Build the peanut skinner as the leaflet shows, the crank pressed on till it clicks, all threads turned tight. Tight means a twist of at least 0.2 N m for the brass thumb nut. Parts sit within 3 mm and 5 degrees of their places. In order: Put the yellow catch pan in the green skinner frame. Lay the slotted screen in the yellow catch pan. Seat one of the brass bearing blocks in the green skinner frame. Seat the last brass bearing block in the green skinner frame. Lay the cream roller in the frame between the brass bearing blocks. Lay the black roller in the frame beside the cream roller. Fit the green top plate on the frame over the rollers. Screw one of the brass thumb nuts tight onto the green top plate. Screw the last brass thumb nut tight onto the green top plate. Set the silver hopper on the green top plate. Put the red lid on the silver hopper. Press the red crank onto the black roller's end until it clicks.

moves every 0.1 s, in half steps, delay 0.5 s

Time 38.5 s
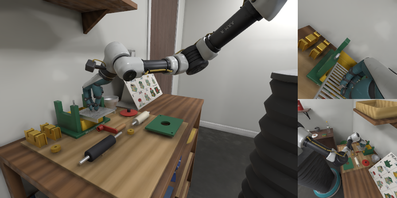C517 R444547379498600503408497540000t515540625i524554625m505553626r490543556l478542550e543501398

hold
R500494502
hold
hold
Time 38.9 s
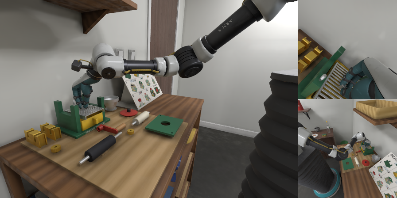C517 R431548385498600502408497539000t515540625i524554625m505553626r490543556l478542550e535503389

hold
hold
hold
R502494500
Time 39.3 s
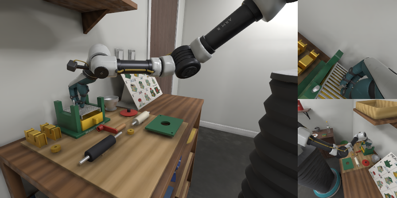C517 R427548386497600503408497539000t515540625i524554625m505553626r490543556l478542550e533503386

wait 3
R504498499500502500500
R504502499
R504506499498502500500
R502508500
R502514500
R501518498
R503522497t501517493i498491496
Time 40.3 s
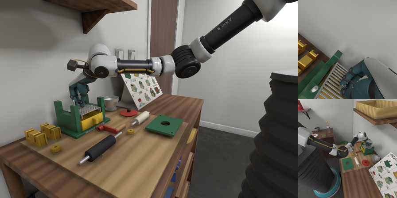C517 R427548387497600503408496539000t515540625i524554625m505553626r490543556l478542550e533503386

R504526499
R504526499
R502520500
R501512498
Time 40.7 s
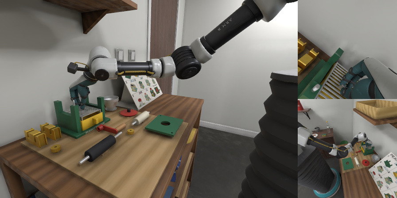C517 R428550387497600502409497541000t515540625i524554625m505553626r490543556l478542550e533504385

R504506499
R502500500
R502496500
hold
